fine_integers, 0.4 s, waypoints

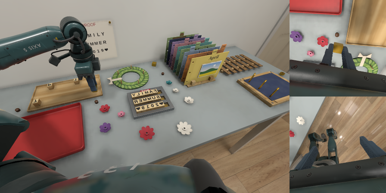R 318 -269 1134, 0 0 -100, 0 -100 0, 110. L 399 363 895, 0 1 -100, 84 54 0, 23. Base. Head 21 46. Camera 105 29 1236, 65 25 -71, 36 -93 0
31833,-26874,113430,31410,-1,-4,11000,39926,36286,89503,-15034,-27522,-87,2308,0,0,0,3675,7963

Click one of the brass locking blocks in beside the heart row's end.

31832,-26853,113476,31416,1,-1,11000,43970,21548,89550,-14520,-27876,25,0,21,13,-1,3652,7953
